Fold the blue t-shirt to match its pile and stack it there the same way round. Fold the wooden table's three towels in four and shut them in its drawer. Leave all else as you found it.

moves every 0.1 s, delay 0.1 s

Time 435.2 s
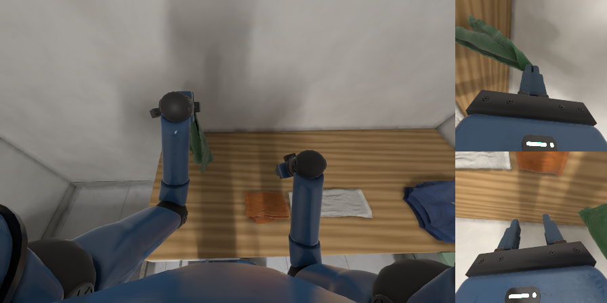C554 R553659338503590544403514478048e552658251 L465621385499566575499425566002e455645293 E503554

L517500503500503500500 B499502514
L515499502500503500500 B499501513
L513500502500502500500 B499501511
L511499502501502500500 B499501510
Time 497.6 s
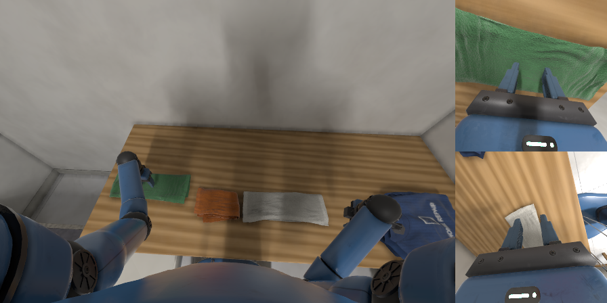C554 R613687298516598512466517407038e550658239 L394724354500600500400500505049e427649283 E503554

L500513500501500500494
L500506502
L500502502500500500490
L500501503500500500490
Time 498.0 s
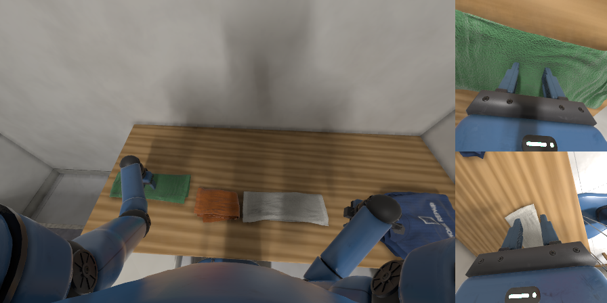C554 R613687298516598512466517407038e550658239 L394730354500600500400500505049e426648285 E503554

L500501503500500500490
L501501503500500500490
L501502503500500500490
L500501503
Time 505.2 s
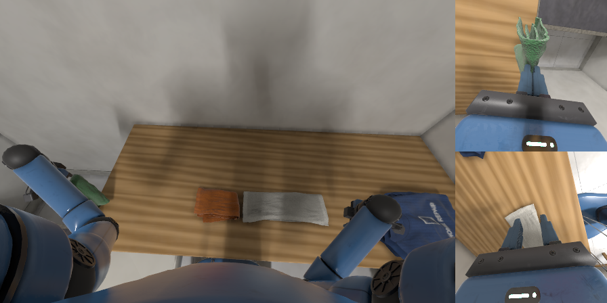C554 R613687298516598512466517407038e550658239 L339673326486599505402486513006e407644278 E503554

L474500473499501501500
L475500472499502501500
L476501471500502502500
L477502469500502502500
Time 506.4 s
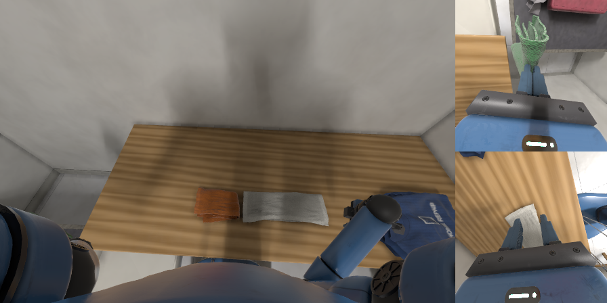C554 R613687298516598512466517407038e550658240 L311677289481598505404481520006e395642263 E503554

L499500498
L501499500500500501500
hold
L500500500
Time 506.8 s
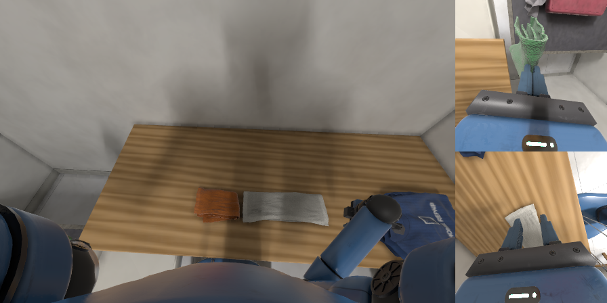C554 R613687298516598512466517407038e550658239 L310677287480598504404480520006e395642262 E503554

hold
B500499500
B499493503
B498483507
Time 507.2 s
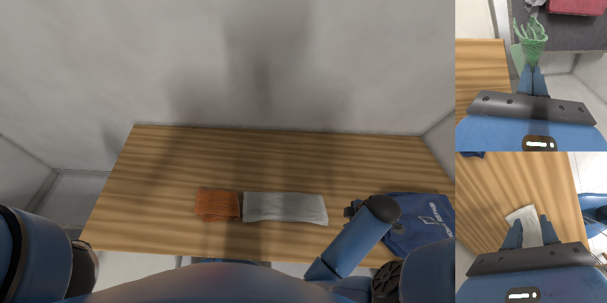C554 R613686298516598512466517407038e550658239 L310677287480598504404480520006e395642262 E503554

B497472512
B496462515
B496455518
B495450520
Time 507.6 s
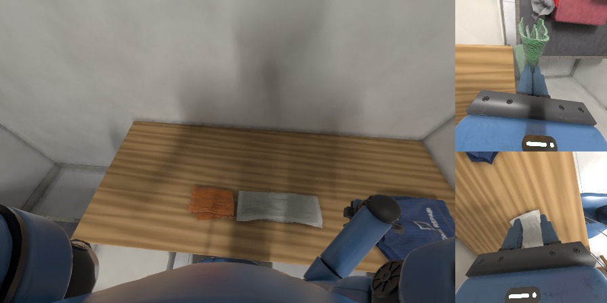C554 R614686298516598512467517407038e549658239 L311678287481598504404480520006e394642263 E503554

B495449521
B495450521
B496453519
B496458517
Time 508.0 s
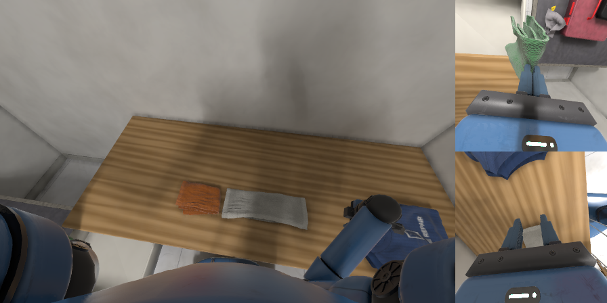C554 R613687298516598512466517407038e547658240 L310677287480598504404480520006e392642264 E503554

B497467514
B498476510
B499487505
hold
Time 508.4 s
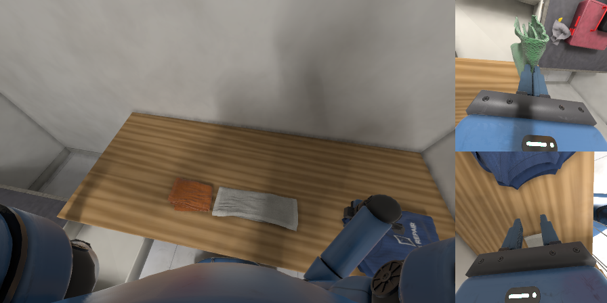C554 R612687298515598512466517407038e547658240 L309676288480598504404479520006e392642263 E503554

hold
hold
hold
hold
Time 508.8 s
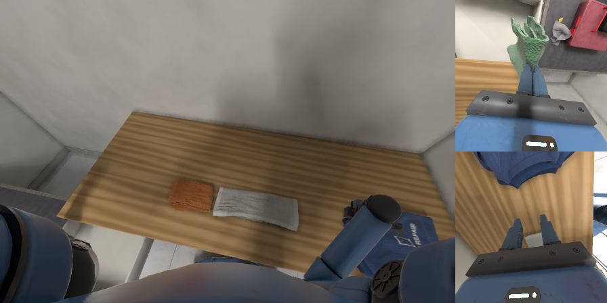C554 R614686298516598512467517407038e551658239 L311678287481598504404480520006e396642262 E503554

hold
hold
hold
hold
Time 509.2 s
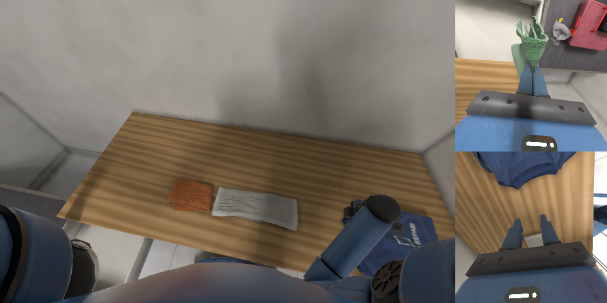C554 R613687298516598512466517407038e549658240 L310676287480598504404480520006e394642263 E503554

hold
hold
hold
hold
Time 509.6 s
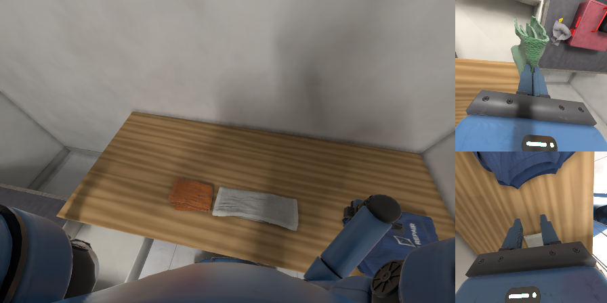C554 R613686298516598512466517407038e550658239 L310677287480598504404480520006e395642262 E503554

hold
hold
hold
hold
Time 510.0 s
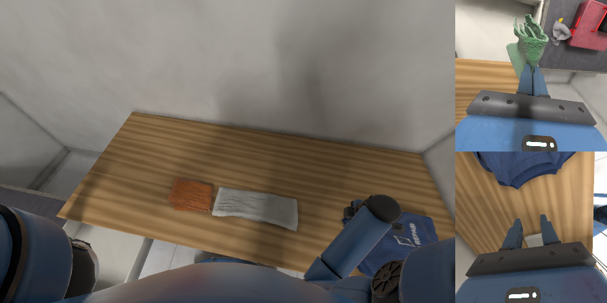C554 R613687298516598512466517407038e550658239 L310677287480598504404480520006e395642262 E503554

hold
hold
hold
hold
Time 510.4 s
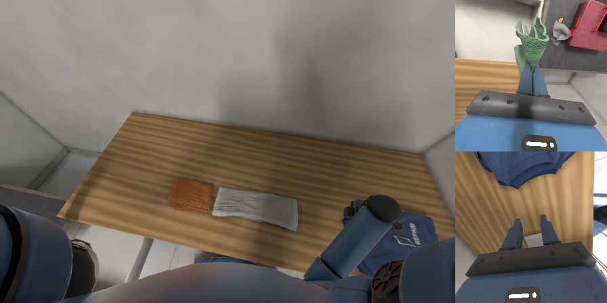C554 R613687298516598512466517407038e550658239 L310677287480598504404480520006e395642262 E503554

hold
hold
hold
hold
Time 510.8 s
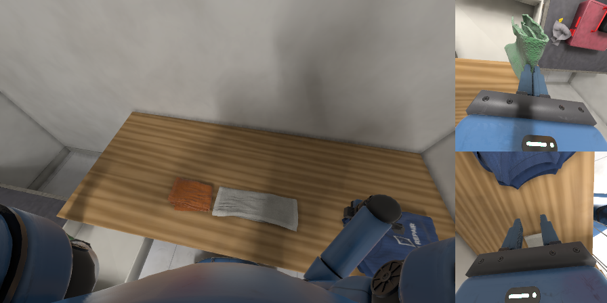C554 R613687298516598512466517407038e550658239 L310677287480598504404480520006e395642262 E503554

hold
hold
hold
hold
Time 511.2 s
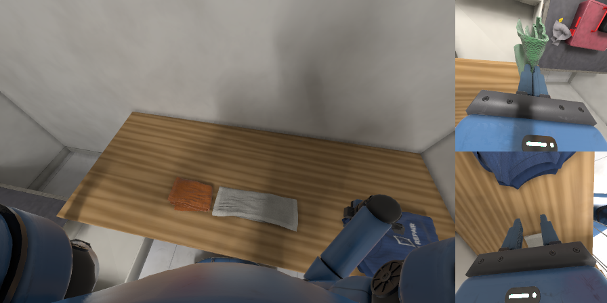C554 R613687298516598512466517407038e550658239 L310677287480598504404480520006e395642262 E503554

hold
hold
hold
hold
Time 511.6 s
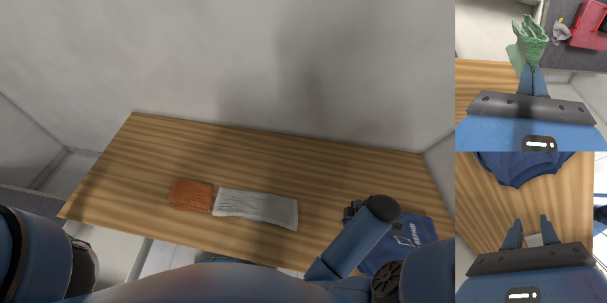C554 R613687298516598512466517407038e550658239 L310677287480598504404480520006e395642262 E503554

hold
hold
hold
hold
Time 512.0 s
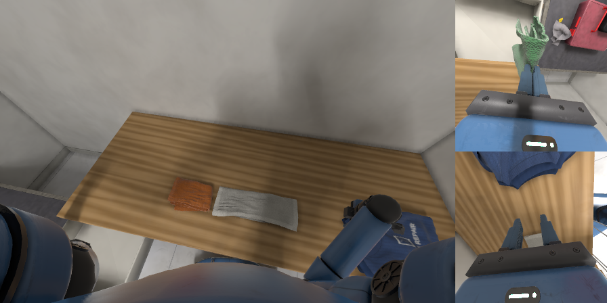C554 R613687298516598512466517407038e550658239 L310677287480598504404480520006e395642262 E503554

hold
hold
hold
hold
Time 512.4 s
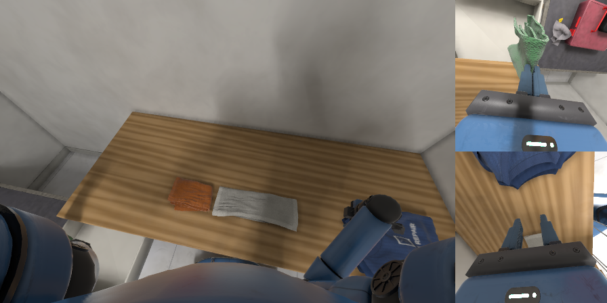C554 R613687298516598512466517407038e550658239 L310677287480598504404480520006e395642262 E503554

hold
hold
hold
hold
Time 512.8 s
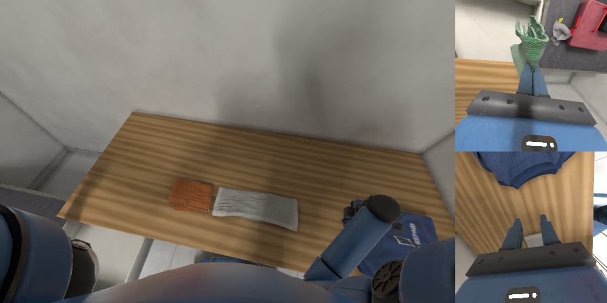C554 R613687298516598512466517407038e550658239 L310677287480598504404480520006e395642262 E503554

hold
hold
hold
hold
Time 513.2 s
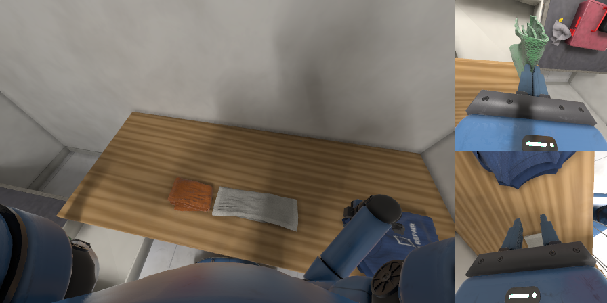C554 R613687298516598512466517407038e550658239 L310677287480598504404480520006e395642262 E503554

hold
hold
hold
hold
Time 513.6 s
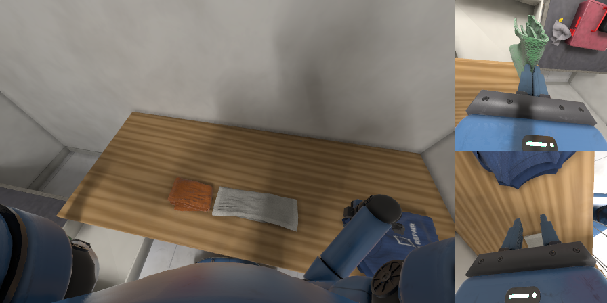C554 R613687298516598512466517407038e550658239 L310677287480598504404480520006e395642262 E503554

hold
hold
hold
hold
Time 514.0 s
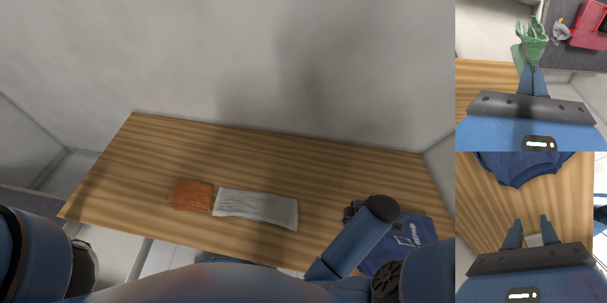C554 R613687298516598512466517407038e550658239 L310677287480598504404480520006e395642262 E503554

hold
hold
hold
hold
